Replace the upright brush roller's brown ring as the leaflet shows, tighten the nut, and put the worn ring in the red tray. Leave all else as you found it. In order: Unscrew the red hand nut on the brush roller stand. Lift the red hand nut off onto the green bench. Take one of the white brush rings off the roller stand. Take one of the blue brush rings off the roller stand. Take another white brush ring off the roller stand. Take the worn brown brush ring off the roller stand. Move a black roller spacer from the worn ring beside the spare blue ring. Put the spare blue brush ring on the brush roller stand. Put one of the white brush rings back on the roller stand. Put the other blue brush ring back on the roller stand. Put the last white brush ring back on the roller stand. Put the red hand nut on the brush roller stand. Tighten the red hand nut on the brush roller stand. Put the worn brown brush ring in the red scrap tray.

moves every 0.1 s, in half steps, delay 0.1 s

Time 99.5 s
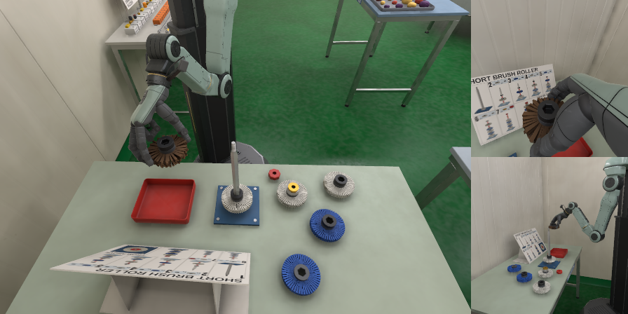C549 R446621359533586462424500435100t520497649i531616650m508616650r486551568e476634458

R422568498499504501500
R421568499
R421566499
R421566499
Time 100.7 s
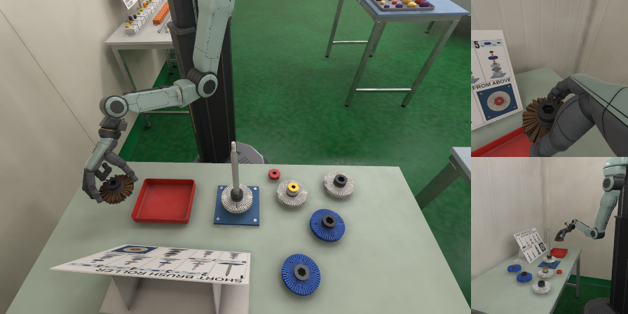C549 R392666358532586460422500438100t520497649i531616650m508616650r486551568e461630458

R428566498
R439564498
R465564498
R486562500t501523502i499488502m499487500
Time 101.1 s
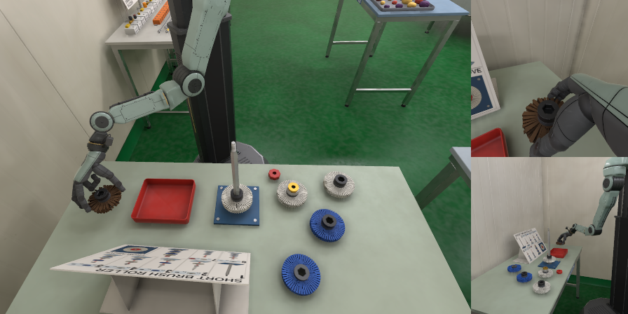C549 R376680358532586460421501439100t520497649i531616650m508616650r486551568e449625453

R499552499500502503500t500508501i500496501m500496500
R503534497t500499500i500501500m501500500
R503516497m500501500
Rm500501500
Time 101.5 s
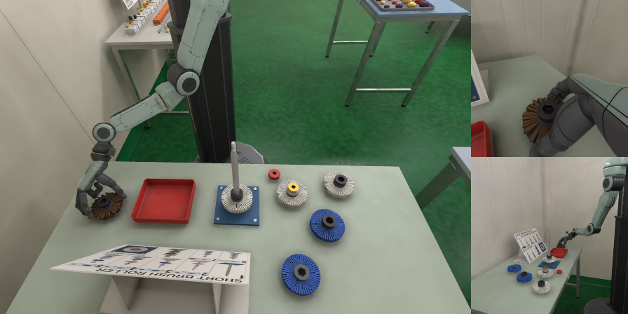C549 R374692358531586460421500439103t520495649i530617650m508617650r486551568e446623451

Rt500500501i500501500m500501500
R503500500t500498500i500503500m500503500
Rt500495499i500503500m500507500r500499503
Rt500494498i500505499r500498507
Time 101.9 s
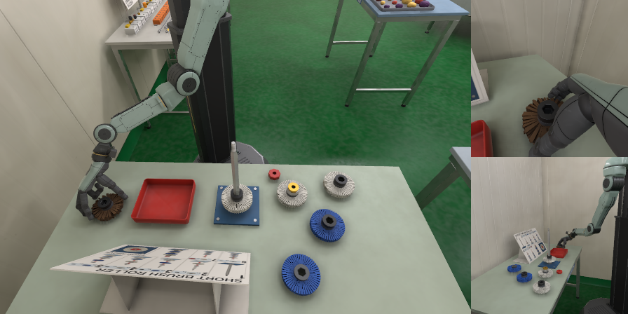C549 R374692358530586460420500439108t520493649i531620650m508619650r486551568e446623451

Rr500497508
Rr500499507
Ri500501500r500500505
Rr500500503
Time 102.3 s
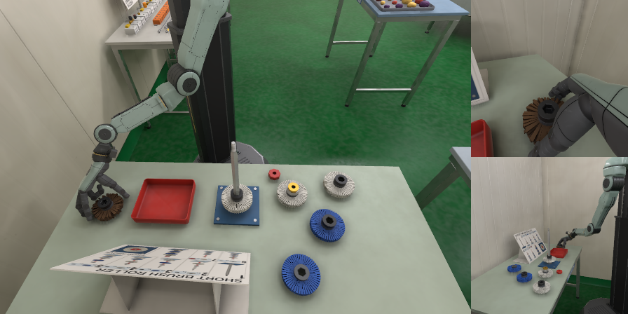C549 R374692358530586460421500439115t520487647i531625649m508625650r486548576e446623451

hold
Rr500500501
R500486500
R500464500t500502501
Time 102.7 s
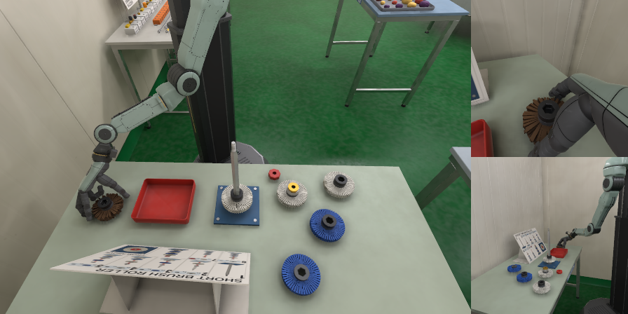C549 R374692358530586460421500439115t520487647i531625649m508625650r486548579e446623451

R500454500501498501500t500509502i500496501m500496500
R500460500503496503500t500513502i500493501m500493500
R501476499507490504500t500514500i500491500m500490500
R501492496510482507500t500510500i500491500m500490500
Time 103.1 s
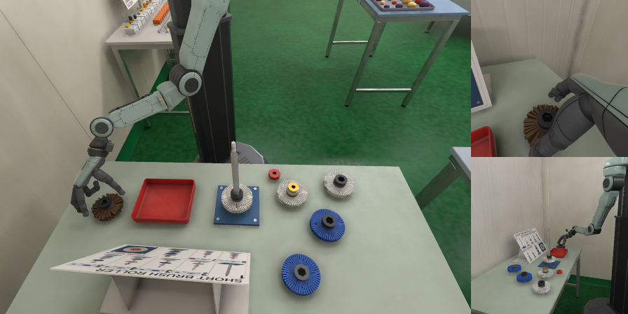C549 R374684358530587461421499438106t520495649i531620650m508621650r486549580e448624452

R500498494514478512500t500508500i500491500m500490500
R500498494515474516500t500509500i500490500m500490500
R501498496514472517500t500510500i500490500m500489500
R501498496514472517500t500510500i500490500m500489500
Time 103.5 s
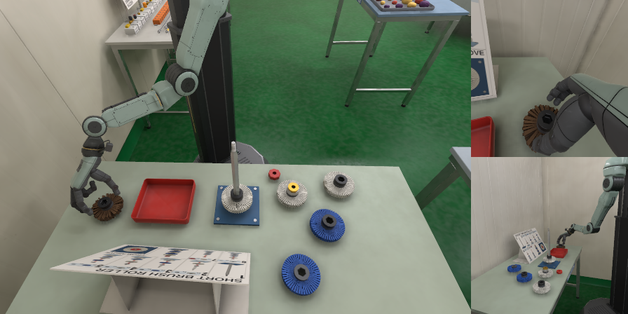C549 R374683358527593475432500426081t520508649i530608650m508608650r486549580e445622448

R504500496514472517500t500509500i500490500m500489500
R504500496512472519500t500509500i500489500m500490500
R501498496511472520500t500508500i500489500m500490500
R503500497511472520500t500509500i500489500m500489500
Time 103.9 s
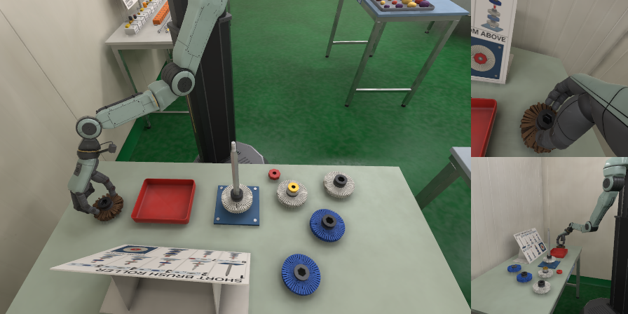C549 R375683358518598490450500413055t520520649i530594650m508594650r486549580e443619445

R504500496508474520500t500502500i500495500m500495500
R504500496505478517500t500503500i500496500m500496500
R501502499504484513500t500504499i500497499m500498499
R501508501503490509500t500511497i500494498m500495498r500500497
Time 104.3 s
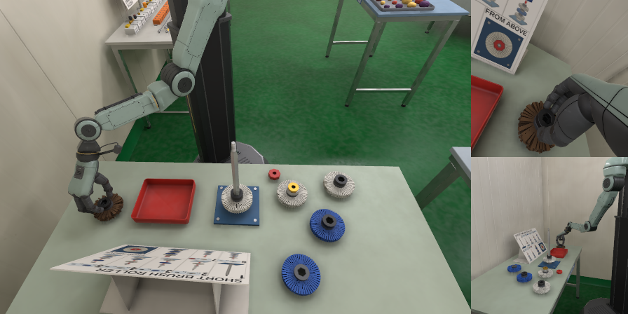C549 R375683357504600499468500405040t520526649i530585650m508585650r486549580e443619443

R501508501501494504500t501516496i499493498m500493497
Rt501513497m500495498r500500496
Rt501515497i499492499m500493498r500500497
Rt501519496i499490498m500491498r500500497
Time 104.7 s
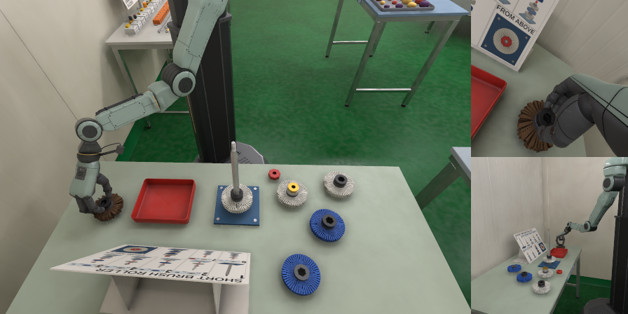C549 R375684357500600500473500404036t520528648i531583649m508584649r486549576e444619443

Rt502525493i499487497m500488496r500500497
Rr500501497
Rt502524494m499488497r500501497
Rt501523494r500501497
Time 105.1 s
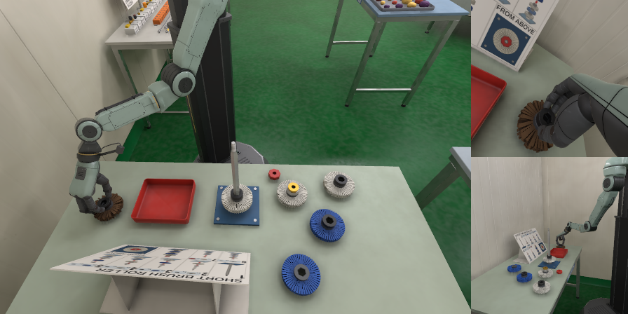C549 R374684357500600500473500404035t520529648i531583650m508584649r486549572e443619443

hold
Rt501521495i498489498m500490497r500501497
Rt501519496i498490498m500491497
Rt501518496i499491498r500501498
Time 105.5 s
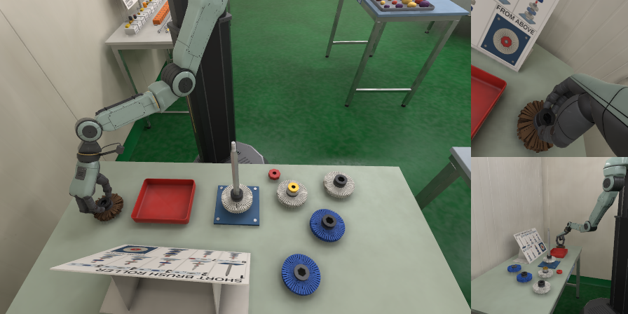C549 R375684357500600500473500404035t520528648i531582650m508583650r486550569e444619443

R501500501t501517496m500492497
R503480500t501516497i499492498m500493498r500501500
R508454500
R528430503
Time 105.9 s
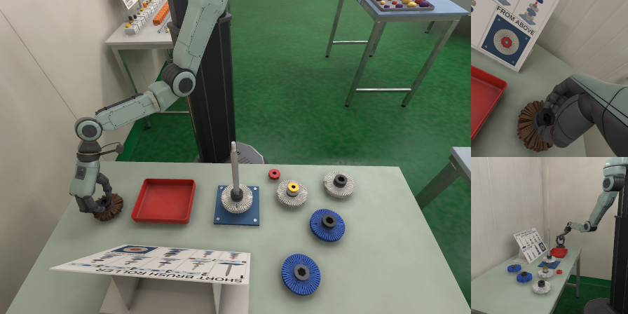C549 R375682357500600500473500404036t520528648i531582650m508583650r486551567e444619443

R548420506t501516497
R556416506t501515497
R562418506501498499500i499493499
R566422505
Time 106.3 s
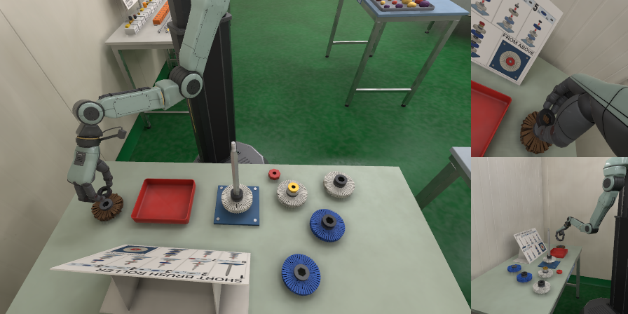C549 R384665358499600499473499404036t520527649i531582650m508583650r486552567e450623446

R571424501
R579432495t501514497m500494498
R585442490501498499500t501513497
R592458483i499494498
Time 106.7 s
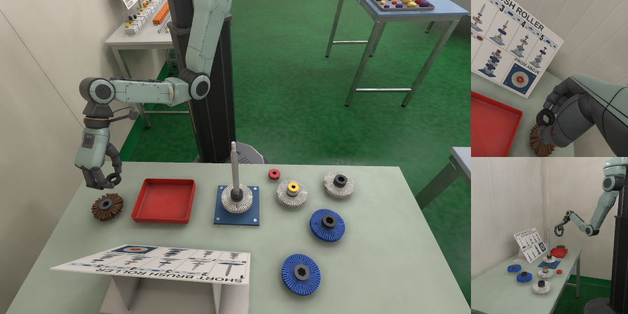C549 R399649358499600499474499404036t520528649i531583650m508583650r486552567e457626447

R597468476t501512497
R599482470
R598492466500498497500t502515497i499492498m500493498
R597496465t502519496i499491498m500492497
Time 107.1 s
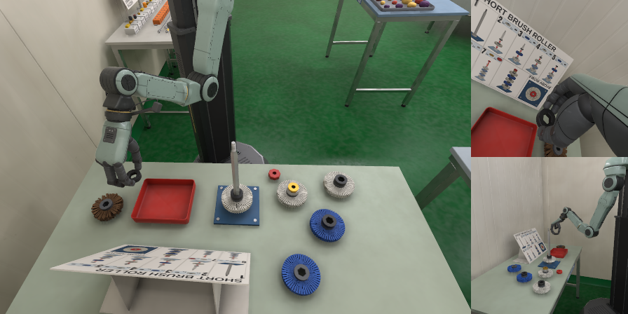C549 R420641353499600500474500403036t520527648i531582650m508583650r486552567e465628446

R599498465t502521495i499490498m500491497
R599500465501498499500
R597500465
R597500465499498499500t502520496
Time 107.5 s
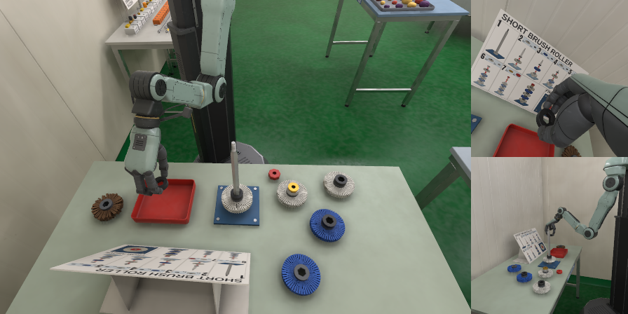C549 R442641346500600500475500403036t520528648i531582650m508583649r486552567e473629443

R597500465t502519496
R598500466
R598500466500498500500t502518496i499491498m500492498
R597500465t502517496
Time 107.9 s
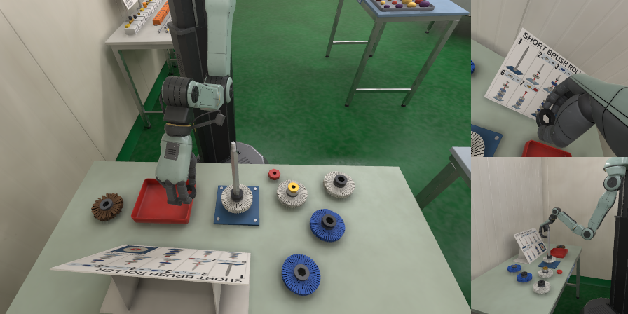C549 R464641337500600500476500403036t520528648i531582650m508583649r486552567e480628440

R598500463t501516497i498492498m500493498
R598500463499498499500t501515497
R595502463
R594506459
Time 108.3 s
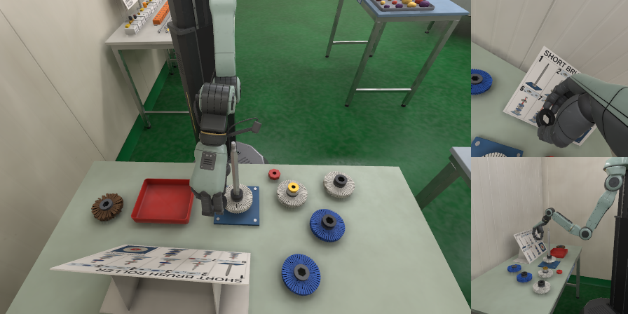C549 R486641329500600500477500403036t520528649i530582650m508583650r486552567e488626434

R593514457
R590520452
R586526447499498499500i499493498
R581532446
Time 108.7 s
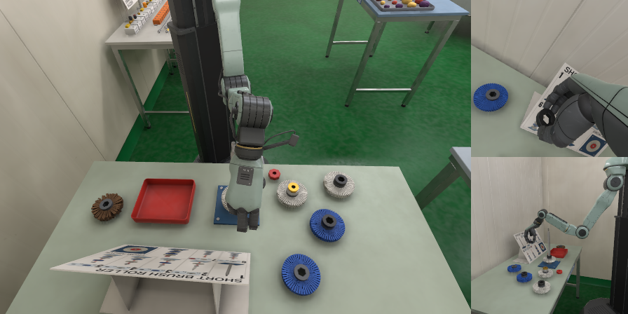C549 R506644319500600501477501403036t520527648i530582650m508583650r486552567e497622427

R574538444
R569544442497498500500
R560544444
R543536455t502516497i499491499
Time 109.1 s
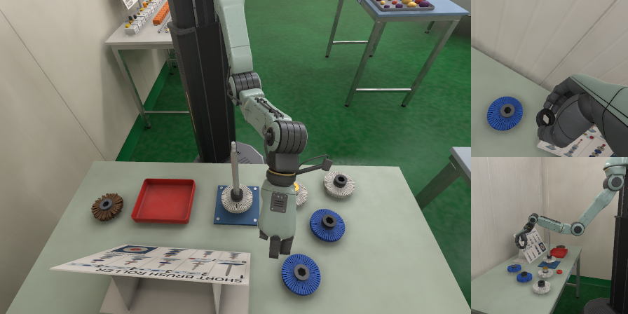C549 R523653307500600501479501402036t520528648i530583650m508583650r486552567e504614418

R527524471
R512512486i499491498
Rt501515497i499492498
Rt501514497i499493498
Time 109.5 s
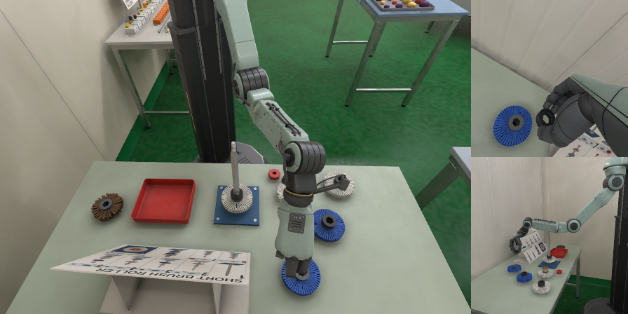C549 R531659300500600500479500402036t520528649i531582650m508583650r486552567e508608412

Rt501513497m500494498
hold
hold
R499504499t501514497
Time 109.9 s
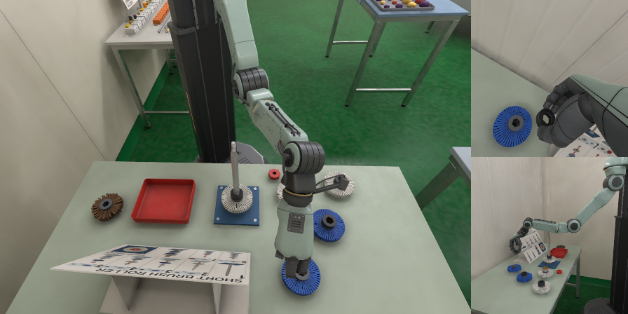C549 R530659300500600500479500402036t520527648i531582650m508583650r486552567e508609413

R500518500t501515497m499493498e499516499
R500536500t501516497i499492498e500534500
R500548500m500493498e500542500
R500546500e500540500
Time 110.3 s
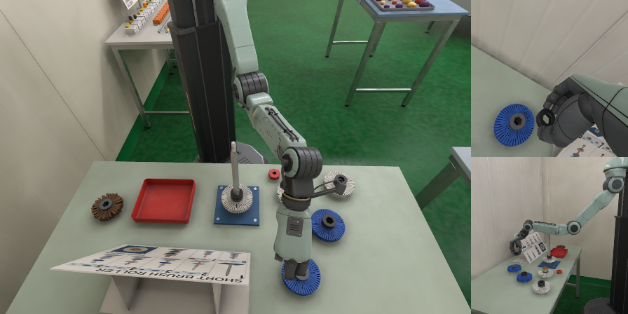C549 R530664299500600500479500402036t520528649i531582650m508583650r486552567e508612413

R500540500t501515497e500538500
R499534501e500538500
R500522500e501536499
Re500520497
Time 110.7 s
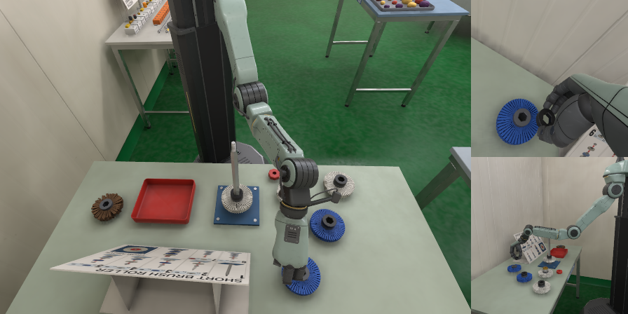C549 R530673299500600500479500402036t520527649i531582650m508583650r486552567e508621413

R500500500
hold
hold
hold
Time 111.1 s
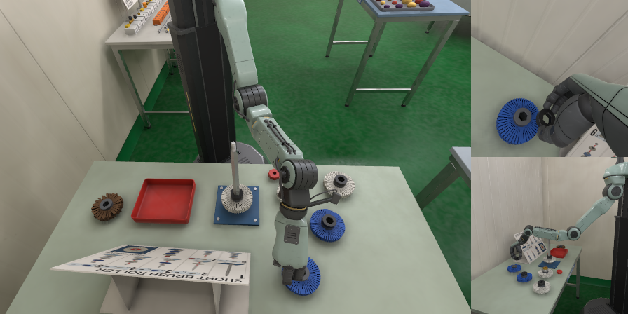C549 R530673299500600500479500402036t520527649i531582650m508583650r486552567e508623412

R520516495
R540532489
R544540488
R535540491t501510498i499495499m500495499
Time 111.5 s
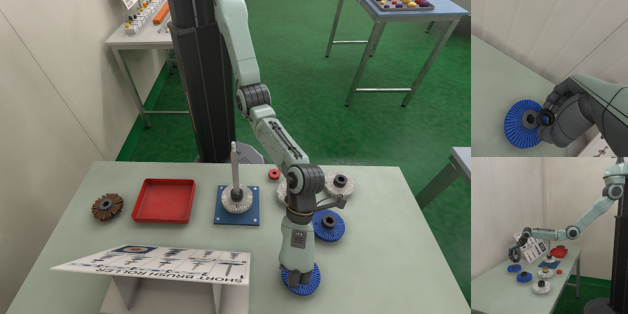C549 R536678298500600500479500402036t520527649i531582650m508583650r486552567e510621411

R520532495t500504500i500498500m500498500
R507524499t500499500i500501500m500501500
hold
R500506503i500501500
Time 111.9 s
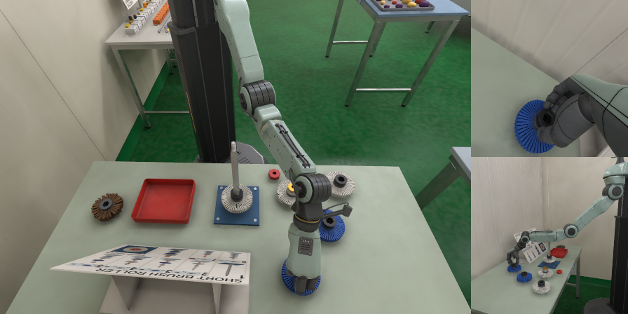C549 R540684297500600500479500402039t520526649i531583650m508584650r486552567e513617408

Rt500499500i500501500m500501500
R500502500t500497500i500503500m500503500
Rt500493500i500508500m500508500r500498503
Rt500491500i500510500m500510500r500497507
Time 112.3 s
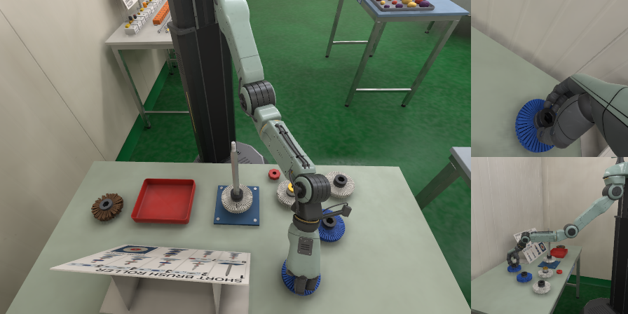C549 R540685297500600500479500402044t520524649i531586650m508587650r486552567e513618408

Rt500490500i500511500m500510500r500497508
Rt500490500i500510500m500510500r500499507
Rt500490500i500511500m500510500r500500505
R500496500t500490500i500511500m500510500
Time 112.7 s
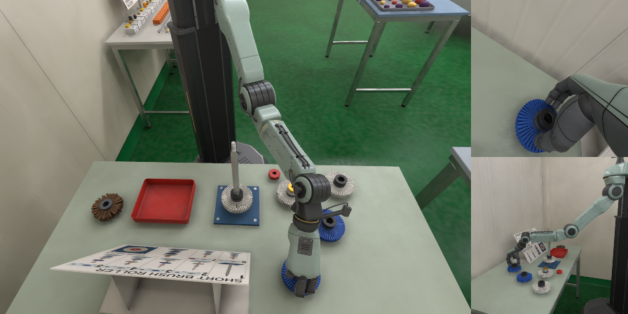C549 R540685297500600500479500402070t520511649i531600650m508601650r486548577e513618408

R500488500t500489500i500511500m500510500r500500502
R500484500500502497500t500489500i500510500m500511500
R497490500499508493500t500489500i500510500m500511500
R496496501497514486500t500490499i499508500m500511500
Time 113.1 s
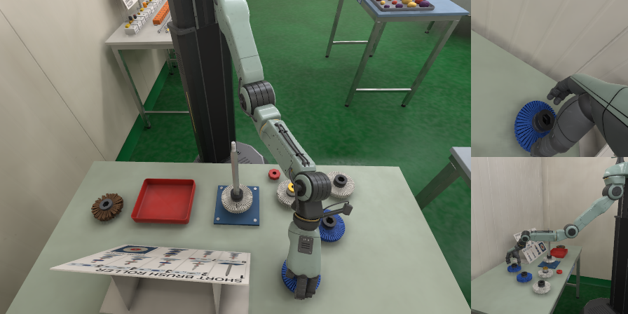C549 R540682297502600499478500403099t520497649i531615650m508614650r486549579e513618409

R497498503495520480500t500492499i500508499m500509500
R497500503492524477500i500505499
R496500504490524476500i500503499
R494500506489524474500
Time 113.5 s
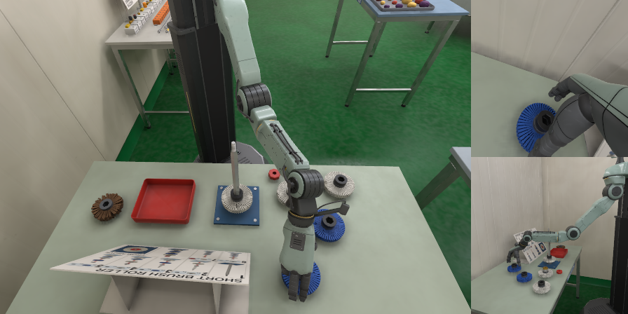C549 R539682297517598493462500407115t520487647i531624649m508625650r486549579e511622412

R497500506488526476500
R497502506488526476500
R497502506486526477500
R497500506486524480500
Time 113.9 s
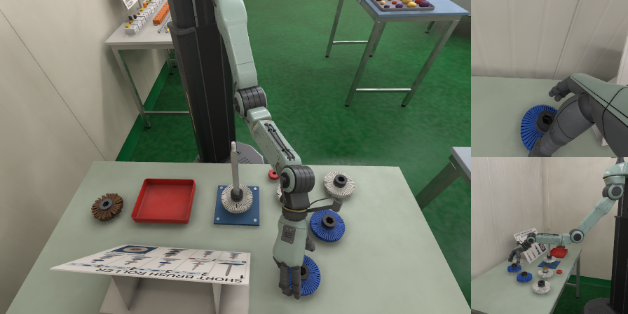C549 R539682298532592479445500417115t520487647i531625649m508625650r486549579e508628418

R500500506489518486500
R500502503492512491500
R501502501496504496500
R500500500499500499500
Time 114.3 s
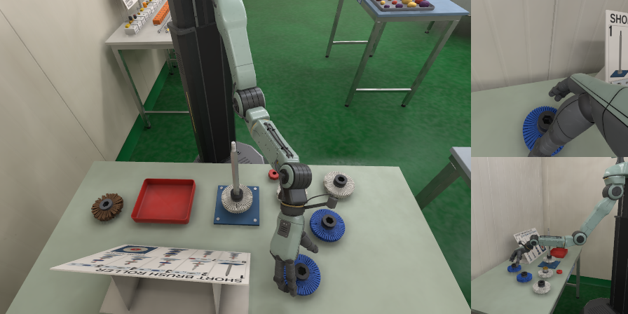C549 R539682298538587468435500424115t520487647i531625649m508625650r486549579e507632423

hold
R500500500
R500506500
R500526500
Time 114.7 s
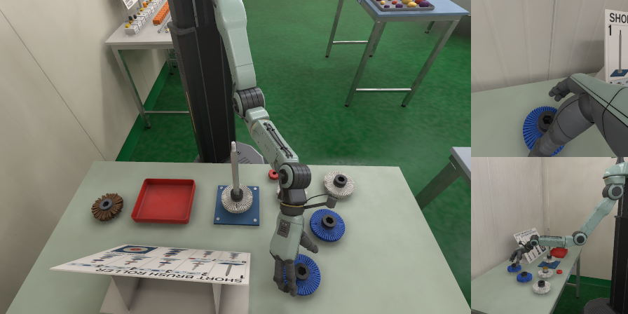C549 R539682298538587467435500424115t520487647i531625649m508625650r486549579e507633424

R500542500t500504501i500494501m500498499
R500548500t500507501i500492501m500495499
R500540500t500510501i500493501m500492500
R499522501t500508501i500495500
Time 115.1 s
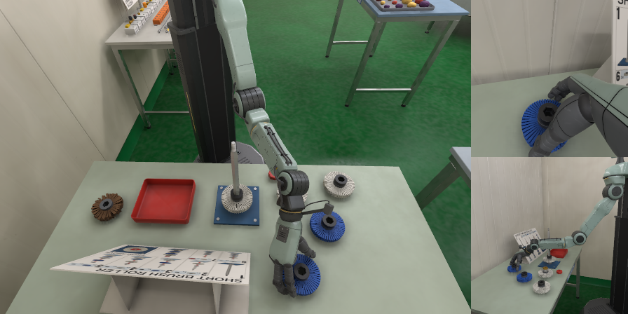C549 R539691298538587468435500424109t520492648i531618650m508621649r486549579e507632423

Rt500497500i500499500m500494500
Rt499507503i500495501m500495500
Rt499523505i499487502m499488500r500500497
Rt499540504i499481502m499482500
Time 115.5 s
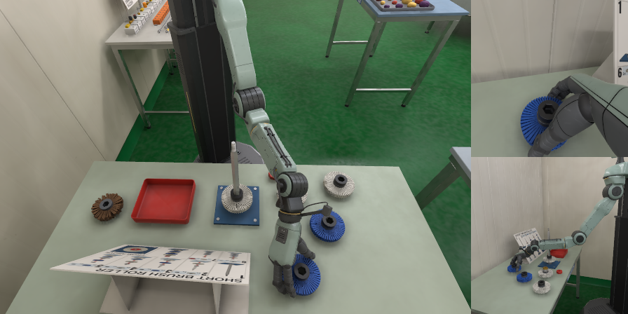C549 R539692298538586467435500424106t521491648i531617650m508617649r486549579e507632423

Rt499541503i499480502m500481499r500500496
Rt499541502i499478501m500479499r500500497
Rm500478499r500500497
R500500500i498477502r500500497
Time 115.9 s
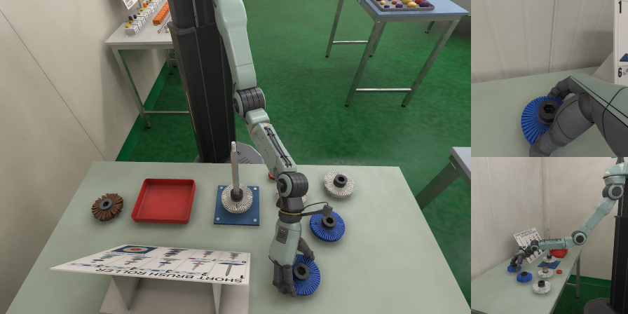C549 R539692298538586467435500424101t520496650i531616650m509617650r486549575e507632423

R500490500r500501497e500488500
R500472500m499478499r500501497e500470500
R500454500e500458500
R499448501t502538502i499477501r500501497e499458501
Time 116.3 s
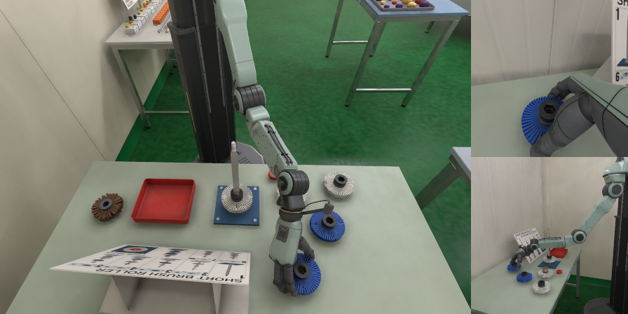C549 R539688298538587467435500424101t519496650i530616650m508617650r486550571e507629423

R499450501e499460501
R500460500e500460500
R500474500i499479501r500501499e501462499
hold
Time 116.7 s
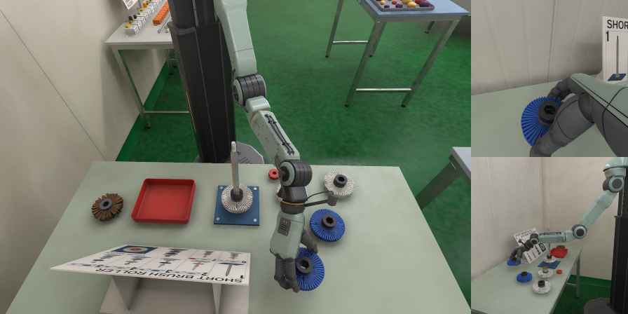C549 R539678298538587467435500424101t519495650i531615650m508615650r486551568e507620423

R500498500
hold
hold
hold
R491480511
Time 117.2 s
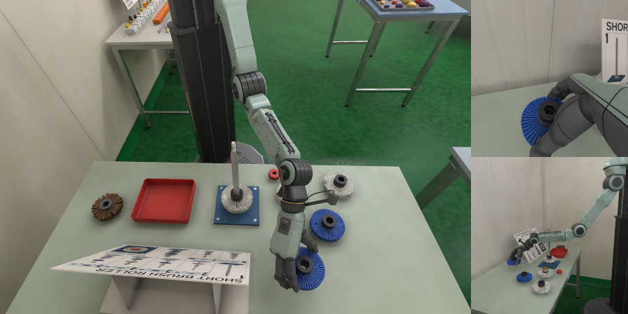C549 R539678298538587467435500424101t519495650i531615650m508615650r486551568e507617423

R483460522500502500500
R474444534
R471434539500502500500t503539502m500480499
R467426543500504500500
